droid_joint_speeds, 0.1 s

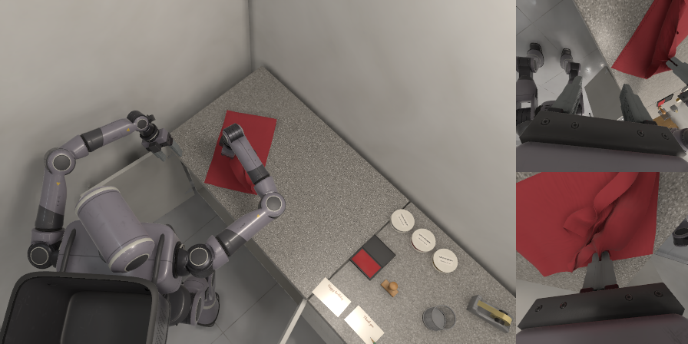R joints 85 51 -75 87 88 -91 -38, 520 -293 976, 12 13 -98, -96 28 -8, 3. L joints 118 -3 -126 62 -20 66 46, 475 -70 1025, -18 -41 -89, 14 -91 39, 65. Torso joints 362. Camera -214 -472 2509, 39 4 -92, 6 -100 -1

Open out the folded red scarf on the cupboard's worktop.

[0.06, 0.16, 0.09, -0.19, -0.16, 0.08, -0.09, 1.00, -0.17, -0.16, -0.10, -0.06, 0.31, -0.41, 0.96, 0.31, 0.000]
